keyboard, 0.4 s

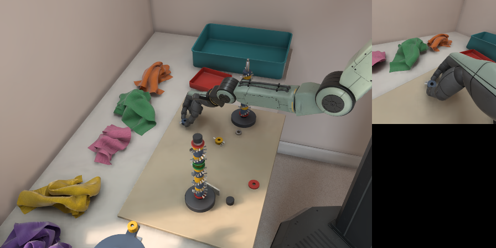R -47 925 1028, -45 88 -13, -27 0 96, 12, tips 20 32 149, 22 73 150, 8 53 85, -13 48 75. Camera 960, -3 68 73, 100 5 0

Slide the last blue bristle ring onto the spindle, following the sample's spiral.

> d17 r66 w3 e7 x12 thumb 0 -9 3 index -2 8 3 middle 0 0 -5 ring 0 1 -3
